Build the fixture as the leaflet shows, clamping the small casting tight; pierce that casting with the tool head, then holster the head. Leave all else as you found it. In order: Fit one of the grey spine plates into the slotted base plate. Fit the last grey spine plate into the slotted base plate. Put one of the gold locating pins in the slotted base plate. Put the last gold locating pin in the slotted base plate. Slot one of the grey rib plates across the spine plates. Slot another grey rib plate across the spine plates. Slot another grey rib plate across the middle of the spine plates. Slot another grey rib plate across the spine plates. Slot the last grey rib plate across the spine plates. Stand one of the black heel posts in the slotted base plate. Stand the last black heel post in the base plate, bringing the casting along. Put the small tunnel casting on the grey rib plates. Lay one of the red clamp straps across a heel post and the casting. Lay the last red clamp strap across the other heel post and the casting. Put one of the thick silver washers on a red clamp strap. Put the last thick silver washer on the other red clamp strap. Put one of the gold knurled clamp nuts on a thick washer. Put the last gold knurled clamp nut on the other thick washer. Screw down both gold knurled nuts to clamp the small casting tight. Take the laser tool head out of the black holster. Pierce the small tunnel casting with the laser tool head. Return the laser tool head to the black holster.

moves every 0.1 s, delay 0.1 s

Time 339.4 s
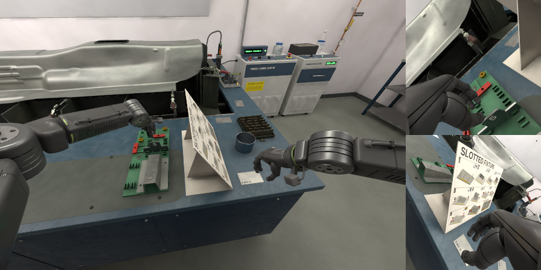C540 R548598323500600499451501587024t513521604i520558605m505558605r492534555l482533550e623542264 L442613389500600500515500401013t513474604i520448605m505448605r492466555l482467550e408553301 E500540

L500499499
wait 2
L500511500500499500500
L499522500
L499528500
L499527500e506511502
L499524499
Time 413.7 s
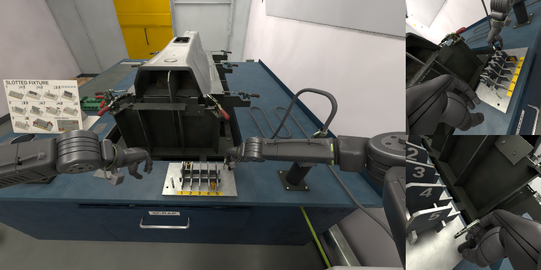C540 R531634360501600500460501591013t512524604i520550605m505549605r491536547l481535543e596557299 L455599324500600500450500414013t512474604i519447606m505448606r492467555l482468550e377548266 E500540

Rt500495500i500507500m500508500r500498502l500500502
Rt501497500r500499503l501498504
Rt501500500i500504500r500499506l501497504
Rl501498504
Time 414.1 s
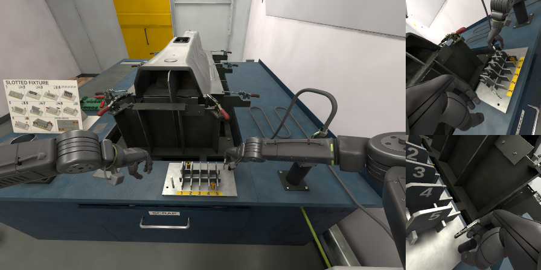C540 R531634360501600500460501591024t512520604i520556605m505556605r491535550l482534546e596557299 L455599324500600500450500414013t512474604i519447606m505448606r492467555l482468550e377548266 E500540

Rr500499504l500499503
hold
hold
R501486499t500496500i500504500m500504500r500500501 L501499499t500503500i500497500m501496500
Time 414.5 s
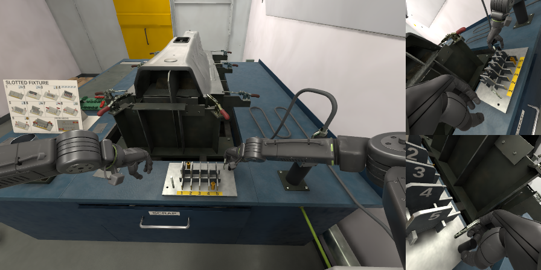C540 R531634360501600500460501591024t513521604i520557605m505557605r491534555l482532549e596557299 L455599324500600500450500414013t512474604i519447606m505448606r492467555l482468550e377548266 E500540

R500470499t500491500i500510500m500510500l501500501 L501498499t500505500i500495500m501494500
R500453498t500486500i500514500m500515500
R501446496t500483500i500517500m500517500e509471492
R507447484500499500500t500487500e516470485
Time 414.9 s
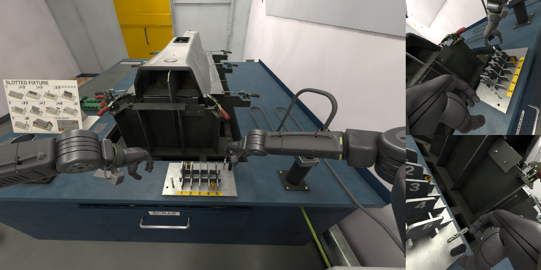C540 R531621359500600500460500592052t512508605i520572606m505572605r491534555l482532550e598550297 L455599324500600500450500414023t512478604i519443606m506442606r492467555l482468550e378548266 E500540

R514454469500497500500e525473476
R521464454500496500500
R526472445500495500500
R528477440499495500500 L501499499
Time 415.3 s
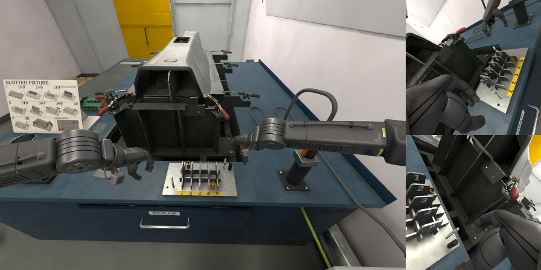C540 R537607347500600501456499590066t512500604i520578606m505578605r491534555l482532550e609543286 L455599324500600500450500414024t512479604i519443606m506442606r492467555l482468550e378548266 E500540

R527479440499495500500
R525481444499496500500
R521484451499496500500
R514490466
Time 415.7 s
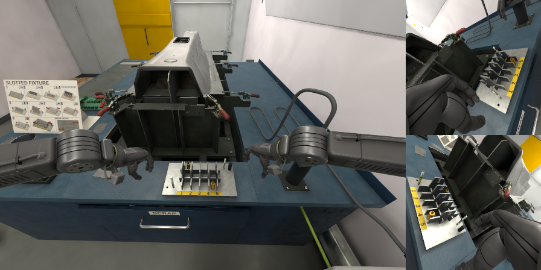C540 R545600328500600502452499588066t512500604i520578606m505578605r491534555l482532550e621544269 L455599324500600500450500414024t512479604i519443606m506442606r492467555l482468550e377548267 E500540

hold
hold
hold
hold
